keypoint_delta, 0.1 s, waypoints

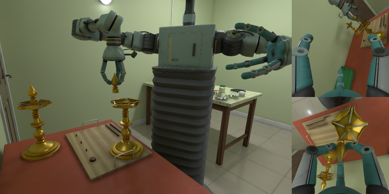R -134 121 722, 0 100 0, -15 0 -99, 29, tips 0 -22 145, 20 11 145, -19 12 145. L 268 7 497, -98 10 17, 20 43 88, 142, tips 0 82 147, 71 -41 147, -71 -41 147. Base. Camera 459, 0 25 97, 100 -1 0

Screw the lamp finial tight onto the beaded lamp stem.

R546509480494500486507499512t500527485i465481475m533479475 L501500499 B500500500
